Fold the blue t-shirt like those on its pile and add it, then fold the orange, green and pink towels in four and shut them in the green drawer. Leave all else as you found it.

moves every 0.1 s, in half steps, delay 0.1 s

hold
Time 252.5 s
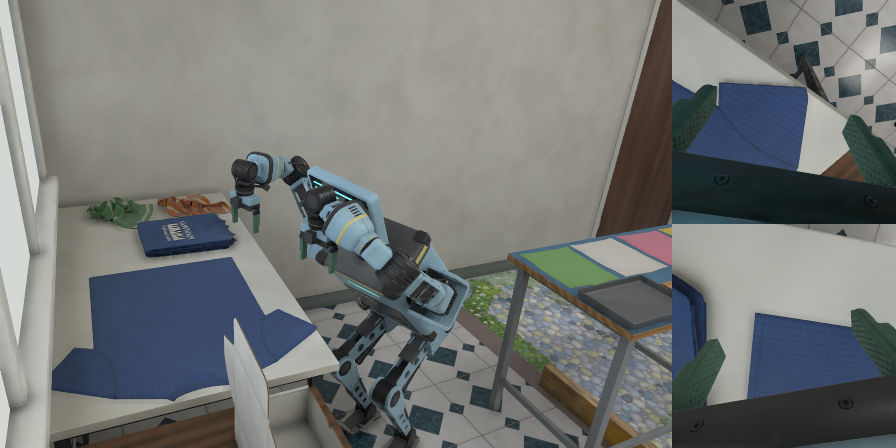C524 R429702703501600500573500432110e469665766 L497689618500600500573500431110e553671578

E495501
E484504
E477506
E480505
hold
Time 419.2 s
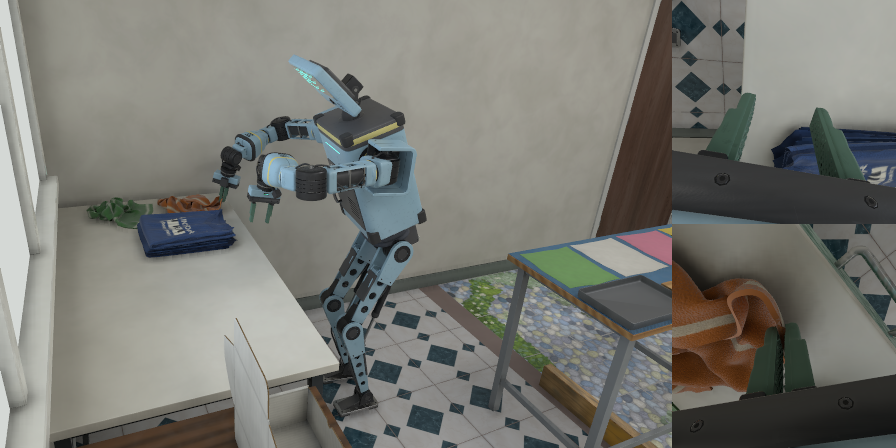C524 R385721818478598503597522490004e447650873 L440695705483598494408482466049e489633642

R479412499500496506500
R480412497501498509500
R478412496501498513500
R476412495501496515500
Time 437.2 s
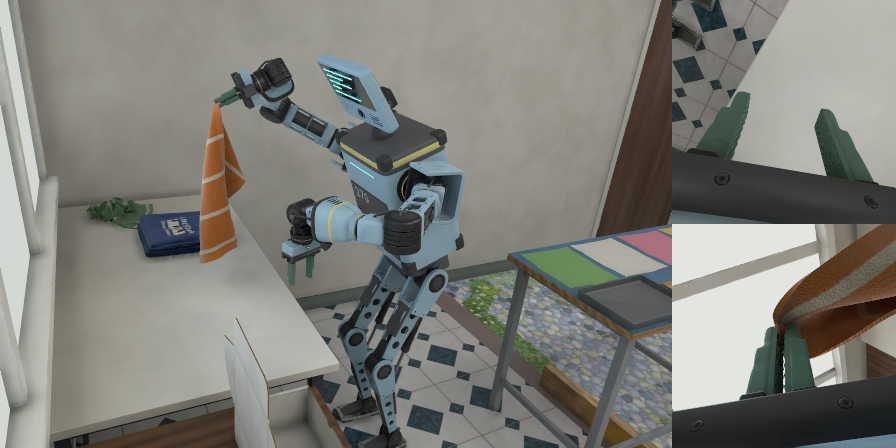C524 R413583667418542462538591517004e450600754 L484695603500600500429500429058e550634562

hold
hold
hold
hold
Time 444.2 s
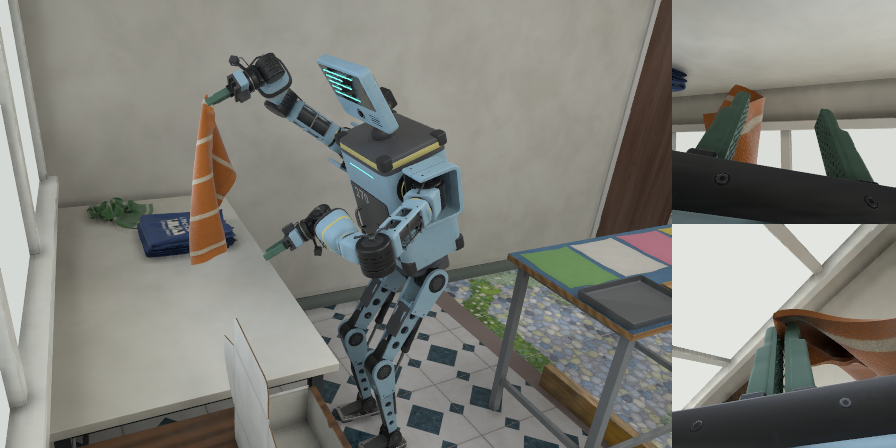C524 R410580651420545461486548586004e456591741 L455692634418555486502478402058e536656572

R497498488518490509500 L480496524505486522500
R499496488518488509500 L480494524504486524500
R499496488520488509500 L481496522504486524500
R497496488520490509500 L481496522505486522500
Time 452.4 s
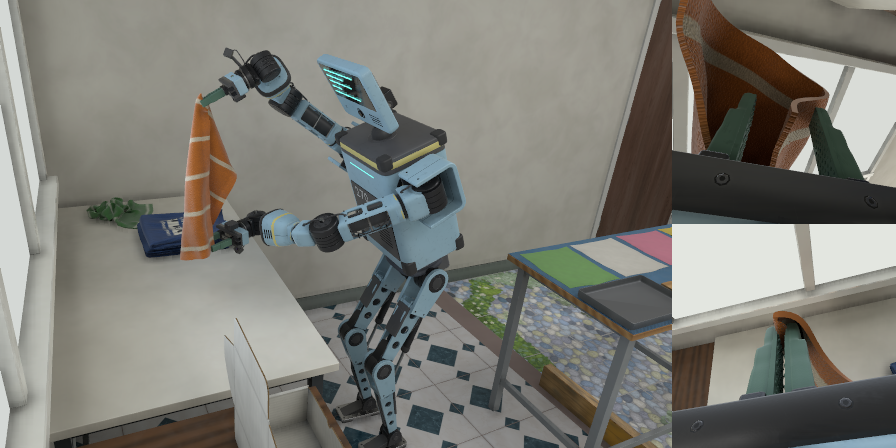C524 R408578642420547463458501591004e461588731 L407689640435507424576500435048e504671636

hold
hold
hold
hold
hold
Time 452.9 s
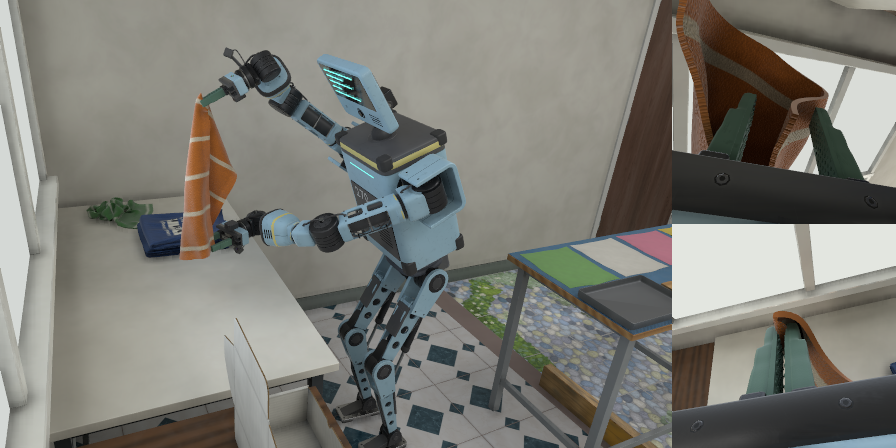C524 R408578642420547463458501591004e461588731 L407689640435507424576500435048e504671636

hold
hold
hold
L500500500498500499460
L500500500498500499460
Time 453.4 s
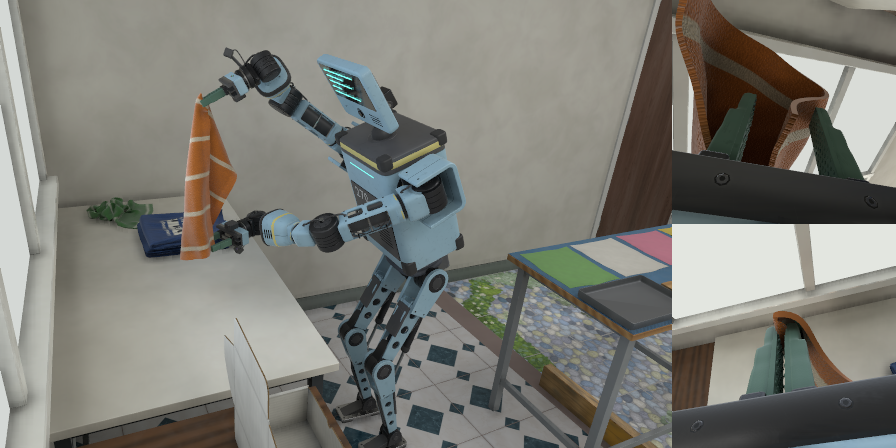C524 R408578642420547463458501591004e461588731 L407689640435507424576500435048e504671636

L499500502500500500460
L500500500500500500466
L500500500
hold
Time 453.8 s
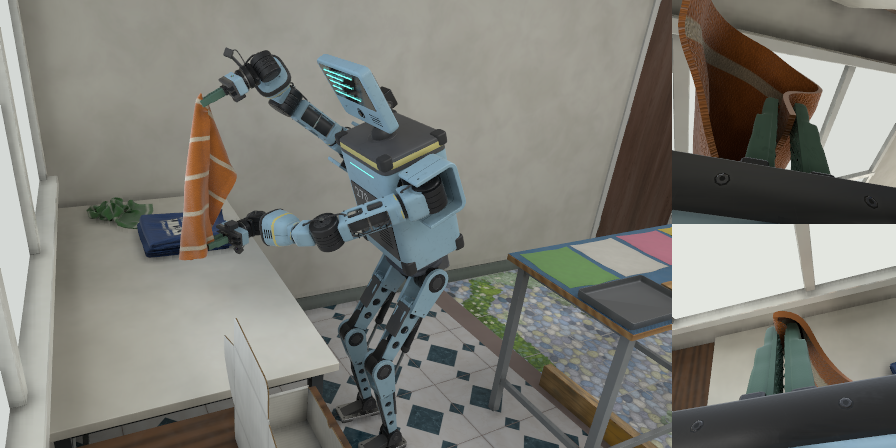C524 R408578642420547463458501591004e461588731 L407689640435507424576500435005e504671636

hold
hold
hold
hold
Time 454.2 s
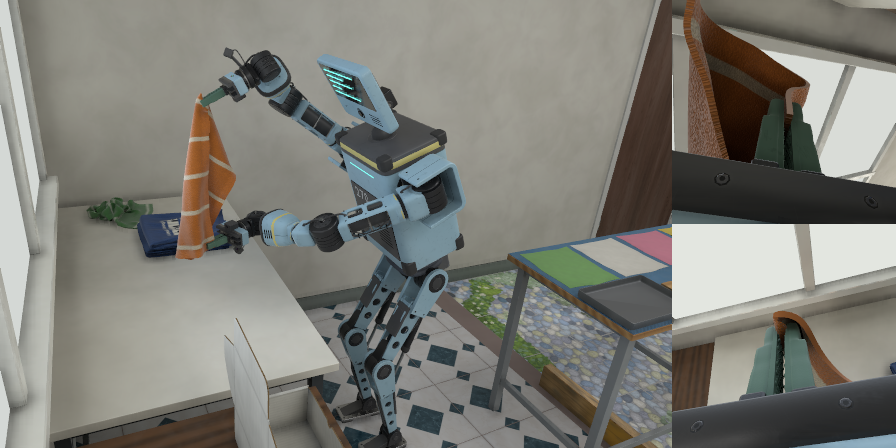C524 R408578642420547463458501591004e461588731 L407689640435507424576499435003e504671636

hold
hold
hold
R498502508497502496500 L508498488502504496500
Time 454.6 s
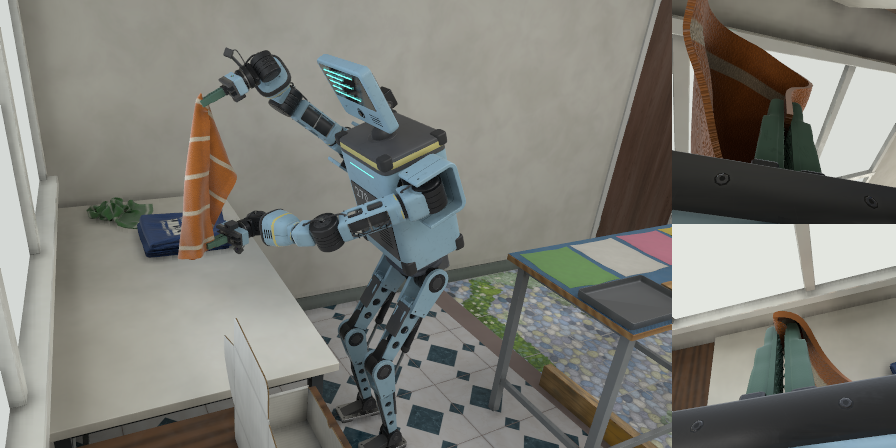C524 R408578642420547463458501591004e461588731 L407689640435507424576500435003e504671636

R495502515493506492500 L516494476503512493500
R492506525490510489500 L524488458506518487500
R493510530487512485500 L532484451507522486500e528494380
R493512534485514484500 L536482448508524484500
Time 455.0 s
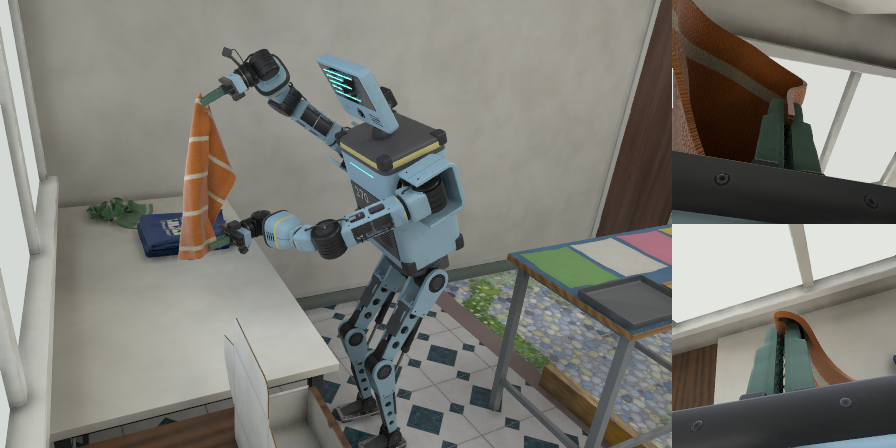C524 R407578645421549464462507592004e460588733 L410688636430512430570497429003e506672623

R492512536484514483500 L535482450506526483500
R493516534484514483500 L534482452506526483500
R493516534484514482500 L535480455506526483500
R496518531486514482500 L534480456506526483500e550470413
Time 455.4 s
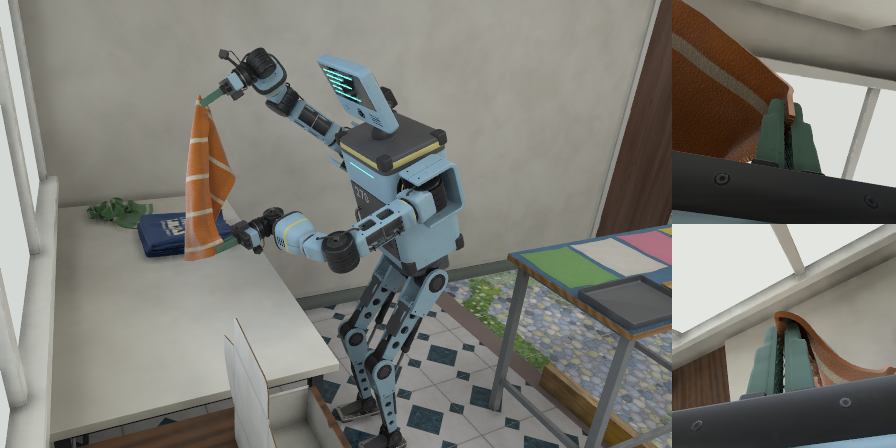C524 R406581653424554465473522594004e457590738 L417684625420525445555493417003e515669599

R497520530485514484500e492506527 L535480459508526484500e552464419
R499522530484514483500 L534480461508526484500
R501520529484514483500 L533478463504524482500
R501520527485514484500 L533480467497522479500
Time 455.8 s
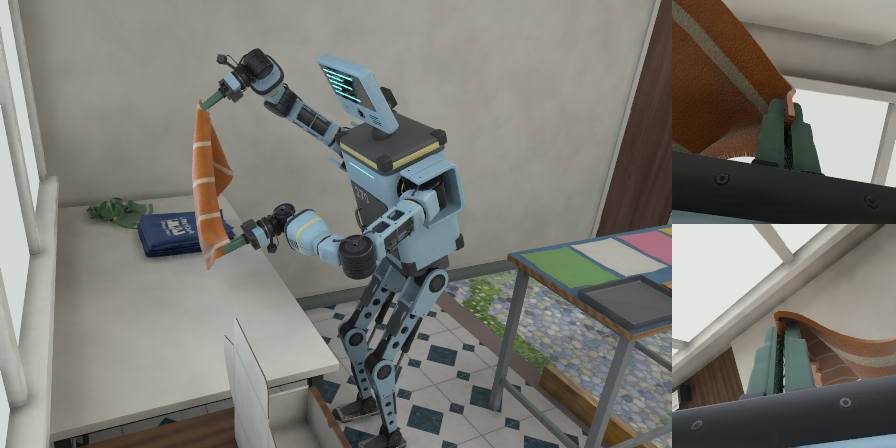C524 R405586659427560467486535593004e455592744 L425680616415538462538492408003e526663581

R502520523488514483500 L531480468491518478500
R502522523488514483500 L528480469486518478500
R502524523489514486500 L528480469483516479500
R504528524489514486500 L530480470483516479500
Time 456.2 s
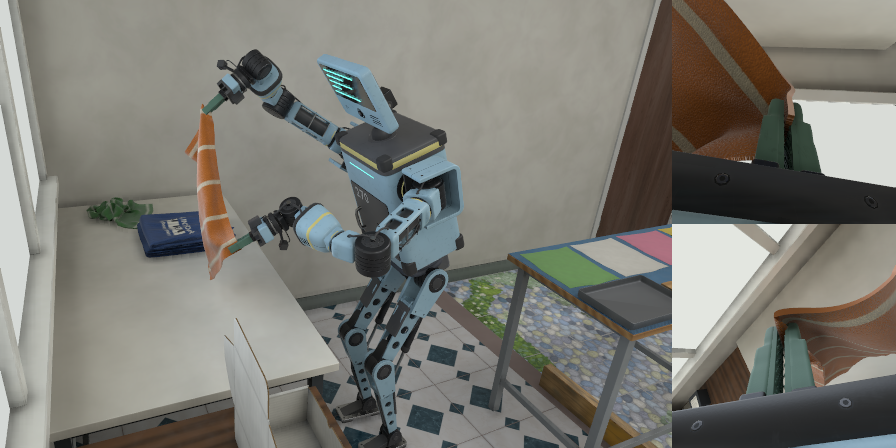C524 R405590665431565468501545589004e453595748 L432676609418550472522482404003e535655572

R505530522488514483500 L530478470484516477500e527452475
R505530522488514483500 L530478470484518477500
R505532522487514485500 L527476471483518476500
R505534522489514486500 L527478471483516476500
